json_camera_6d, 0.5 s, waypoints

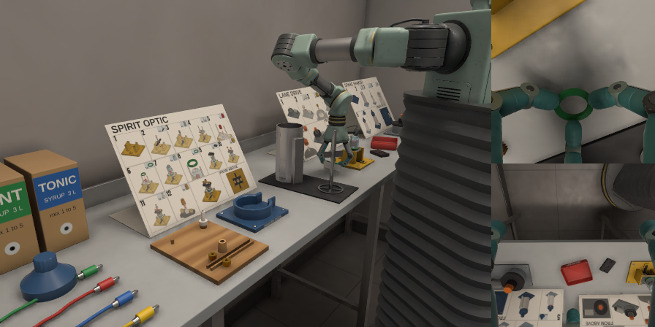R 868 -376 1385, 0 95 31, -94 11 -31, 142, tips 0 -82 147, 71 41 147, -71 41 147. L 322 4 1329, 0 95 32, 78 20 -59, 33, tips 0 26 132, 21 -12 132, -20 -11 132. Base. Camera 458, -1 -95 -32
{"right": {"position": [0.868, -0.376, 1.385], "rotation": [0.331, 0.296, -0.896, -0.944, 0.107, -0.313], "gripper": 0.142, "thumb": [0.000, -0.082, 0.147], "index": [0.071, 0.041, 0.147], "middle": [-0.071, 0.041, 0.147]}, "left": {"position": [0.322, 0.004, 1.329], "rotation": [0.626, -0.251, 0.738, 0.780, 0.198, -0.594], "gripper": 0.033, "thumb": [0.000, 0.026, 0.132], "index": [0.021, -0.012, 0.132], "middle": [-0.020, -0.011, 0.132]}, "base": [0.000, 0.000, 0.000]}

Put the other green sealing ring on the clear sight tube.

{"right": {"position": [0.868, -0.376, 1.384], "rotation": [0.331, 0.296, -0.896, -0.944, 0.107, -0.313], "gripper": 0.142, "thumb": [0.000, -0.082, 0.147], "index": [0.071, 0.041, 0.147], "middle": [-0.071, 0.041, 0.147]}, "left": {"position": [0.355, -0.085, 1.339], "rotation": [0.632, -0.250, 0.734, 0.775, 0.200, -0.599], "gripper": 0.031, "thumb": [0.000, 0.025, 0.132], "index": [0.020, -0.012, 0.131], "middle": [-0.019, -0.011, 0.132]}, "base": [0.000, 0.000, 0.000]}
